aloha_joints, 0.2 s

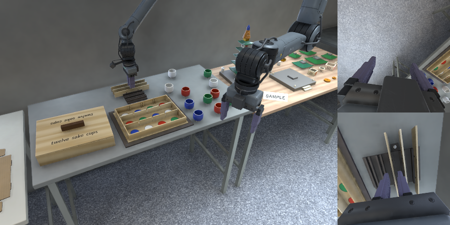R joints -13 40 -11 64 -42 -31 -106, 237 -496 63, 0 -1 -100, -42 -91 1, 22. L joints -3 1 -8 101 7 -98 2, 415 207 268, 0 0 -100, 0 -100 0, 94. Torso joints 754. Base. Camera 1028 411 770, -62 -50 -61, -62 78 0
[-0.045, 0.024, -0.143, 1.761, 0.119, -1.714, 0.026, 1.00, -0.222, 0.703, -0.192, 1.113, -0.735, -0.549, -1.855, 0.24, 0.754, 0.000, 0.000, 0.000]

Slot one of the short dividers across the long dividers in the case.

[-0.045, 0.024, -0.142, 1.761, 0.119, -1.714, 0.026, 1.00, -0.192, 0.686, -0.215, 1.058, -0.715, -0.534, -1.882, 0.24, 0.754, 0.000, 0.000, 0.000]
